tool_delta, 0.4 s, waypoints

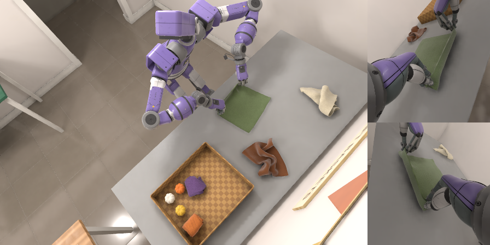R -24 1265 668, 0 100 -1, 100 0 5, 0, tips 14 39 126, 19 51 126, 3 50 126, -13 47 122. L 123 1264 848, 1 100 0, -15 0 99, 0, tips 14 -41 126, 19 -54 127, 4 -53 127, -12 -47 122. Base. Camera 1311, -17 89 42, 98 19 0

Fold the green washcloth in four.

R512486517500500500500t504527489i500485495m501492496r500501500 L513514516500500500500t504470489i500517493m501510495r500500500 B500500500
